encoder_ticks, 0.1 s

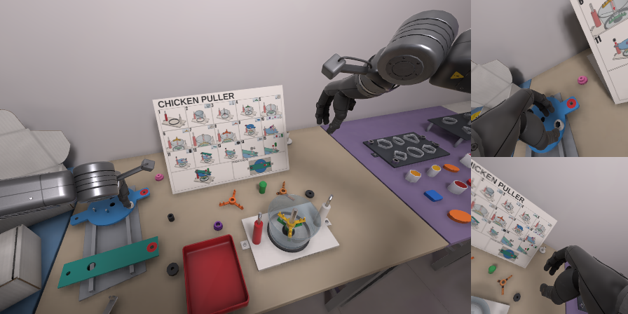R joints 126 46 -109 104 -95 63 -130, 521 -180 286, 5 1 -100, 98 18 5, 24, tips 15 27 125, 24 67 125, 6 66 126, -10 40 66, -21 39 59. L joints 92 72 -108 125 40 -82 102, 423 367 60, 4 3 -100, -76 -65 -5, 32, tips 15 -24 124, 24 -70 125, 6 -70 126, -10 -40 66, -21 -39 59. Torso joints 327. Base. Camera 85 8 547, 75 6 -66, 8 -100 0
3482,2577,807,3227,966,2770,568,24,15,27,125,24,67,125,6,66,126,-10,40,66,-21,39,59,3099,2865,821,3465,2507,1114,3212,32,15,-24,124,24,-70,125,6,-70,126,-10,-40,66,-21,-39,59,327,0,0,2048

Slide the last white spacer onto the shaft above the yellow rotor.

3481,2577,807,3227,966,2769,567,24,15,27,125,24,67,125,6,66,126,-10,40,66,-21,39,60,3079,2824,826,3452,2512,1050,3298,32,15,-24,124,24,-70,125,6,-70,126,-10,-40,66,-21,-39,59,327,0,0,2048
